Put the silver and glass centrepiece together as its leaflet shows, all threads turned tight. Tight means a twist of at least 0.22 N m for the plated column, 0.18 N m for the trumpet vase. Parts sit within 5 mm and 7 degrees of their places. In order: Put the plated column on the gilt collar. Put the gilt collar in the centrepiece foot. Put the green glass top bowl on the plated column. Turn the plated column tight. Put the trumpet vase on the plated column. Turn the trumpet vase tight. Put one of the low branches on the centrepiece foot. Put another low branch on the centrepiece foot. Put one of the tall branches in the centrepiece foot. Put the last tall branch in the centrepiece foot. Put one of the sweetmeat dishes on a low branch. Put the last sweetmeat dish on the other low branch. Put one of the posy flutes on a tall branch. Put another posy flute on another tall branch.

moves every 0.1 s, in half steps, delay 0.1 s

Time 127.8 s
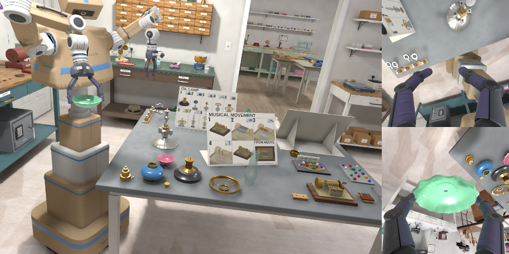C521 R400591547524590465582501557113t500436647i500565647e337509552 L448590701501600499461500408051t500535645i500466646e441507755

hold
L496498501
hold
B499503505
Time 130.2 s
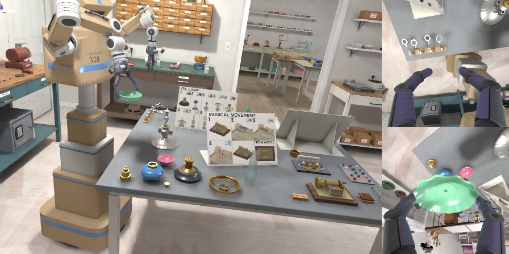C521 R437593591532592476556501583113t500436647i500565647e375510577 L443590744500600500483500402051t500535645i500466646e425507794

R551520587503458503500e554510541
R551522587504458501500e550512544
R553522589504458501500
R550522585504458501500
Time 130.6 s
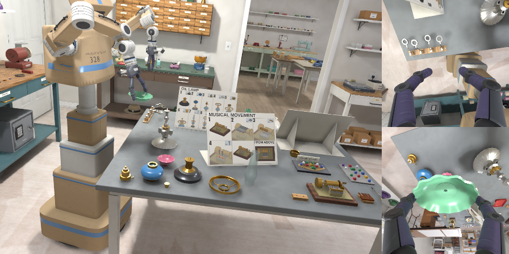C521 R448598610534593488529501596113t500436647i500565647e386512586 L444590744500600500483500402051t500535645i500466646e425507794

R552522587504458499500
R552522585503458497500
R550522585503458495500
R550522585502458493500e540526551
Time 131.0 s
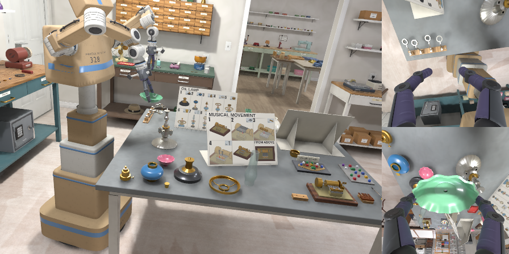C521 R459604629535594501499499600113t500436647i500565647e396517595 L444590744500600500483500402051t500535645i500466646e425507794

R552522585504458493500e537526556
R551520583504460491500e535534554
R549522583502460491500e533540557
R546524578503462489500e531542556
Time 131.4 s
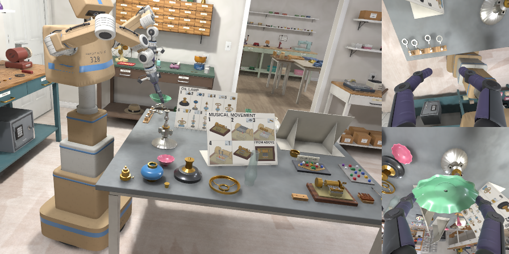C521 R470609648536592513469498595113t500436647i500565647e404523607 L444590745500600500483500402051t500535645i500466646e425507794

R540524565503468489500
R524526539502480493500
R508524512
R499520496
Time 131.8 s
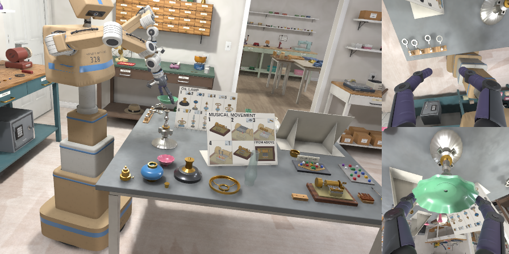C521 R478615662537590523449499586113t500436647i500565647e409530617 L444590745500600500483500402051t500535645i500466646e425507794

R496514495
hold
hold
hold
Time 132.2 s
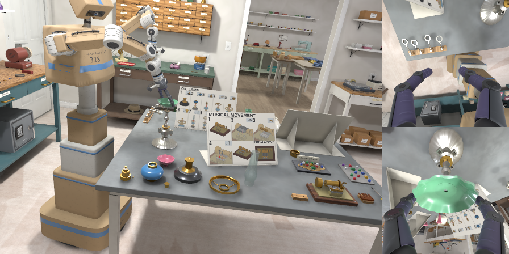C521 R479619662537590523448499586113t500436647i500565647e409533617 L444590744500600500483500402051t500535645i500466646e425507794

hold
hold
R494498495
hold
hold
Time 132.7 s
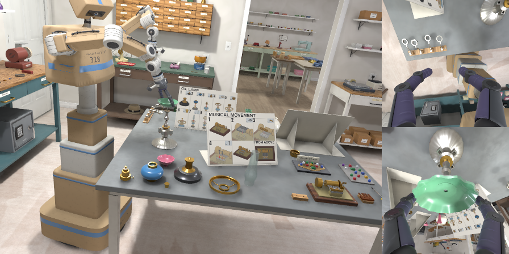C521 R479619662537590523448499586113t500436647i500565647e409533616 L444590745500600500483500402051t500535645i500466646e425507794

hold
R496502501
R496508501
R496510501499500498500
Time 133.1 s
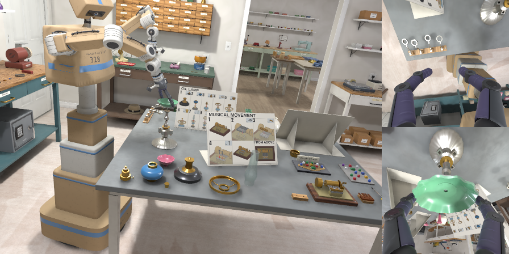C521 R478619662537590523449499586113t500436647i500565647e409533616 L444590745500600500483500402051t500535645i500466646e425507794

R496508499
R496508499
R496506499
R498508499
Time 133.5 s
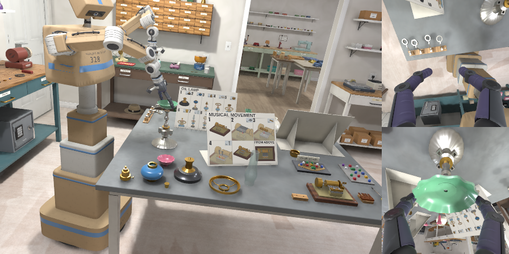C521 R478622662538590523448500586113t500436647i500565647e410535617 L444590745500600500483500402051t500535645i500466646e425507794

R498510499
R496512499
R496512499
hold
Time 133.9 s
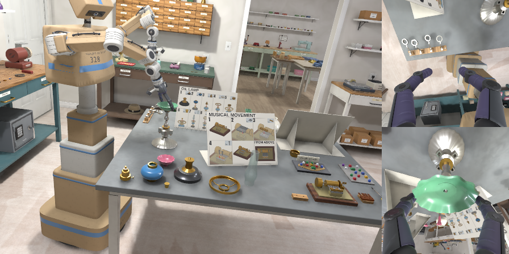C521 R478625662538590523449500586113t500436647i500565647e410537617 L444590745500600500483500402051t500535645i500466646e425507794

R498500499
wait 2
Rt500509502
Rt500504501i500492502
R495496497502502499500t500499500i500501500
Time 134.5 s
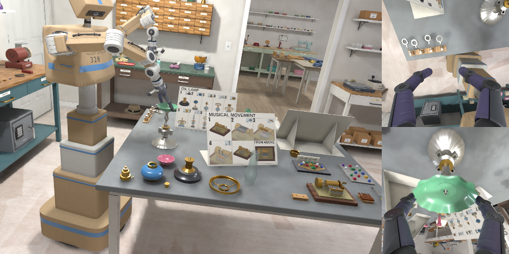C521 R478626662538590523448500586113t500435647i500565647e410538617 L444590745500600500483500402051t500535645i500466646e425507794

Rt500498500i500503500
Rt500496500i500504500
R493490498500498500500t500495501i500507500
R490480495t500493500
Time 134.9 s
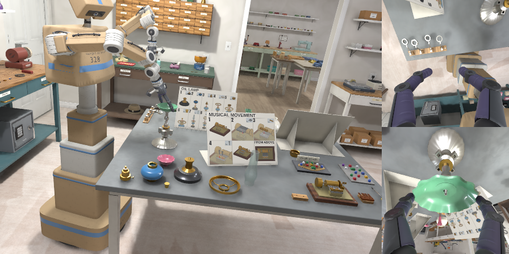C521 R478626662538589524449499586122t500431647i500569647e410538616 L444590745500600500483500402051t500535645i500466646e425507794

R487470491
R482464489498500501500t500498499
R472462481497500503500
R461462472496500507500
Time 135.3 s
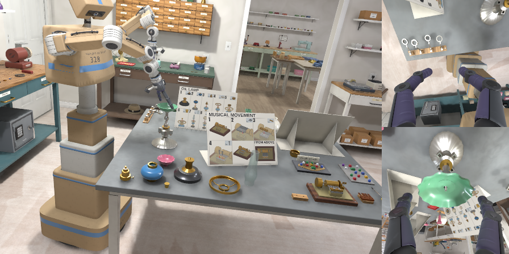C521 R476620661538590523449500586126t500426646i500574647e409534614 L444590745500600500483500402051t500535645i500466646e425507794

R445476456492500517500e484462482
R437494441486500525500
R432506432482500530500
R432510432480500533500
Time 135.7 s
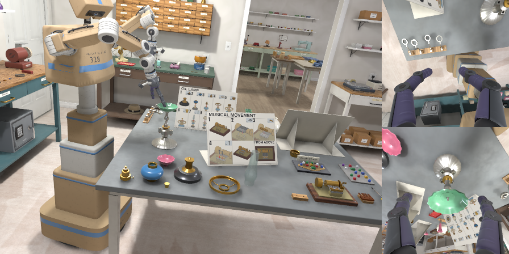C521 R465617651527595516449500586126t500426646i500574647e405526609 L443590745500600500483500402051t500535645i500466646e425507794

R428512433482500532500
R430510439484500530500e498500494
R438508451486500525500e501506496
R451506467489500518500
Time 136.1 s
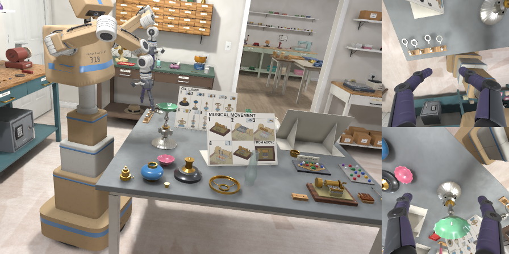C521 R451619637506600504449500586126t500426646i500574647e404523607 L444590745500600500483500402051t500535645i500466646e425507794

R470504484493500510500
hold
R496498499
hold
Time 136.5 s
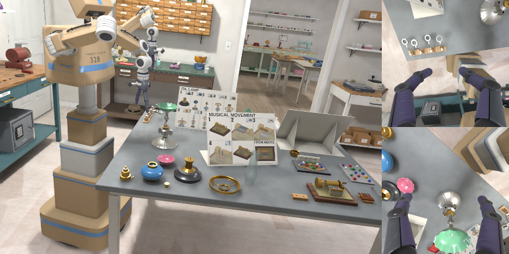C521 R446620634500600500449500586126t500426646i500574647e404524607 L444590745500600500483500402051t500535645i500466646e425507794

hold
B499502500
B496506500
B493510500
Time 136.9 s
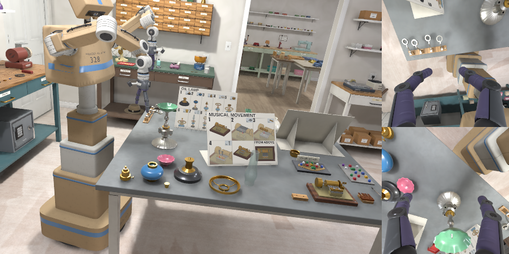C521 R446620634500600500449500586126t500426646i500574647e404523607 L443590745500600500483500402051t500535645i500466646e424507794

B490513499
B488517499
B485521499
B483525499
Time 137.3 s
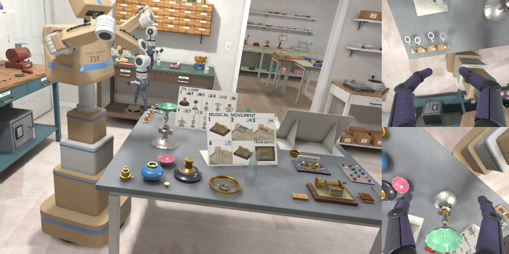C521 R443620641500600500449500586126t500426646i500574647e401523613 L441590752500600500482500402051t500535645i500466646e422507801

B480528499
B477532499
B475535498
B473537498
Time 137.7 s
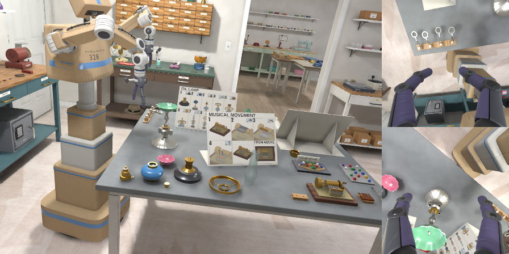C521 R437620655500600500449500586126t500426646i500574647e396523627 L436590766500600500482500402051t500535645i500466646e418507814

B471540498
B470543498
B468545498
B466548498
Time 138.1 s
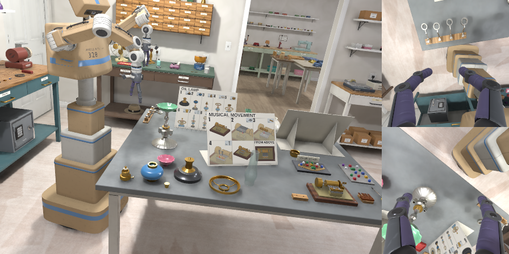C521 R430620675500600500450500587126t500426646i500574647e389523645 L429590785500600500481500402051t500535645i500466646e412507832

B465550498
B463551498
B462552498
B464551497
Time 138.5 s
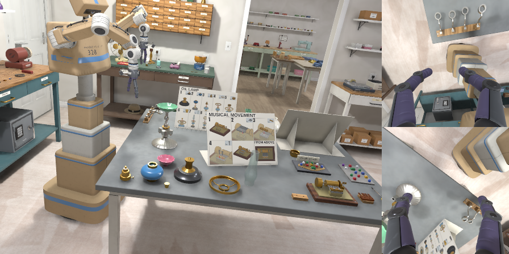C521 R421620699500600500450500587126t500426646i500574647e380523669 L421590809500600500481500402051t500535645i500466646e404507856

B463554497
B462553498
B462553498
B463552497
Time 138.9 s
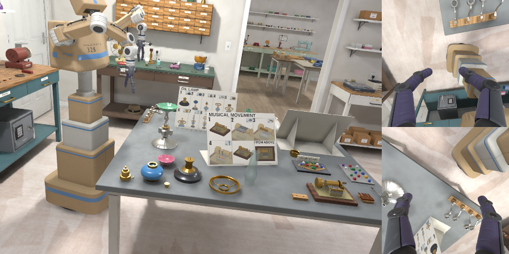C521 R412620724500600500451500587126t500426646i500574647e371524694 L412590834500600500480500402051t500535645i500466646e396507881

B464551497
B464551498
B465549498
B466547498
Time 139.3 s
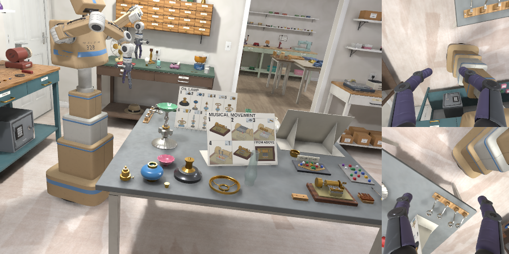C521 R403620748500600500452500588126t500426646i500574647e362524719 L405590858500600500479500402051t500535645i500466646e388507905

B467546498
B470543498
B472540498
B473537498
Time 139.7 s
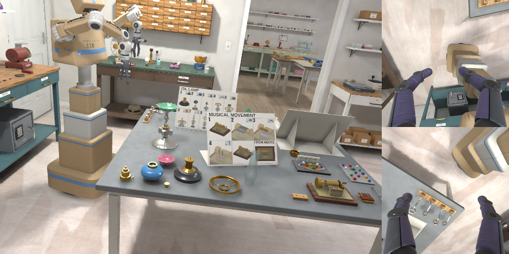C521 R395620769500600500452500588126t500426646i500574647e354524741 L397590880500600500479500402051t500535645i500466646e381507927

B474536498
B477532499
B480528499
B483525499
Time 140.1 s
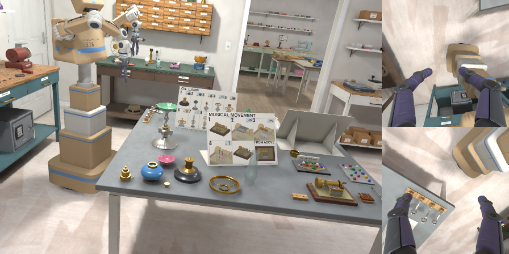C521 R390620786500600500453500588126t500426646i500574647e347524758 L392590896500600500478500402051t500535645i500466646e376507944

B485521499
B488517499
B490514499
B493510499
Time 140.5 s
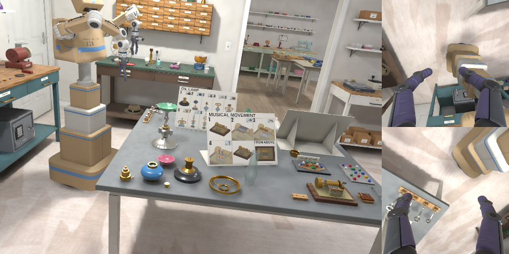C521 R387620795500600500453500588126t500426646i500574647e344524769 L389590905500600500478500402051t500535645i500466646e373507954

B496506500
hold
B503504500
B506510499
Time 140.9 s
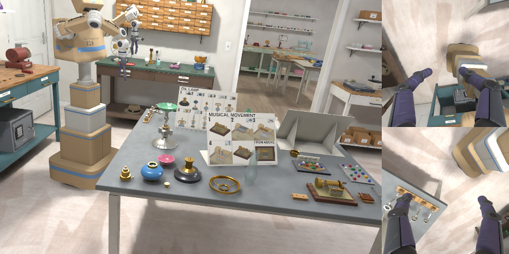C521 R386620797500600500453500588126t500426646i500574647e343524772 L389590908500600500478500402051t500535645i500466646e372507958

B510517498
B514522498
B517528498
B520534498
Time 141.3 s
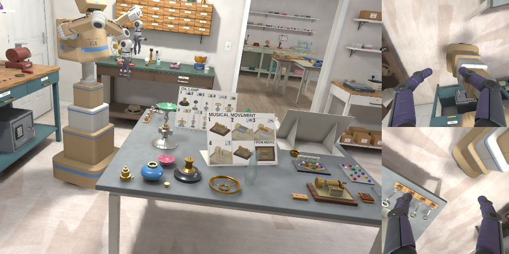C521 R392620803500600500453500588126t500426646i500574647e348524777 L396590913500600500478500403051t500535645i500466646e378507963

B523539497
B527545497
B529549496
B531552496
